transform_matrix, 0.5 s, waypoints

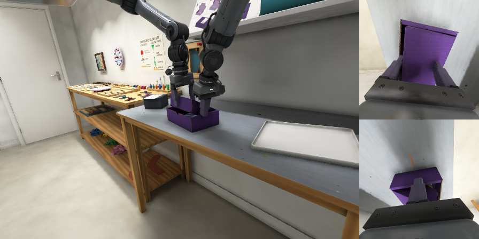R 409 -128 874, 5 27 -96, -98 19 0, 0. L 431 6 900, 5 -1 -100, 98 -19 5, 76. Base. Camera -108 -612 1083, 60 74 -31, 76 -65 -9
right matrix: -0.184 -0.982 0.050 0.409 -0.944 0.190 0.269 -0.128 -0.273 0.002 -0.962 0.874; gripper: 0.000
left matrix: 0.192 0.980 0.054 0.431 0.981 -0.192 -0.008 0.006 0.003 0.054 -0.999 0.900; gripper: 0.076
base: 0.000 0.000 0.000

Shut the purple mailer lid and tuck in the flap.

right matrix: -0.185 -0.982 0.049 0.408 -0.946 0.191 0.260 -0.129 -0.265 0.001 -0.964 0.866
left matrix: 0.192 0.968 0.163 0.422 0.981 -0.189 -0.032 0.008 0.000 0.166 -0.986 0.883; gripper: 0.094
